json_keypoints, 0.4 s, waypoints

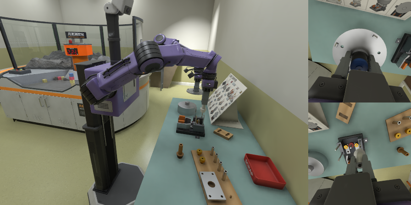R 556 -19 209, 0 0 -100, 0 -100 0, 16. L 521 282 180, 0 0 -100, 0 -100 0, 43. Base. Camera 466 -782 507, -22 89 -40, 97 24 2
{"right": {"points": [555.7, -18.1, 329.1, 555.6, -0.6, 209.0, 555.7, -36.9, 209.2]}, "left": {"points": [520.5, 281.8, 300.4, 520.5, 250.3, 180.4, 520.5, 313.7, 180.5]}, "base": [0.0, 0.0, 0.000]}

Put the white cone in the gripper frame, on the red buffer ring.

{"right": {"points": [545.3, 21.1, 264.6, 545.4, 31.1, 144.6, 545.5, 11.1, 144.6]}, "left": {"points": [520.4, 281.3, 301.5, 520.4, 254.9, 181.4, 520.4, 308.3, 181.5]}}
